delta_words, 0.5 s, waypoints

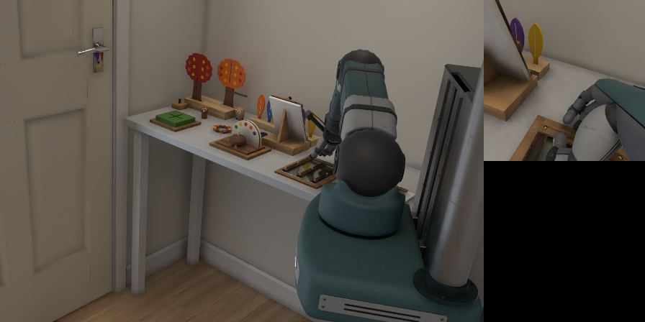R 294 659 1650, -40 87 30, 66 4 75, 9, tips 18 30 106, 18 64 108, 7 44 74. Base. Camera 681, 3 39 92, 100 -9 0

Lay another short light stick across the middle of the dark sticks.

R left 105 up 46 near 92 tipaway 4 ccw 7 tipleft 1 close 1t500501500i500500500m500500500 B500500500
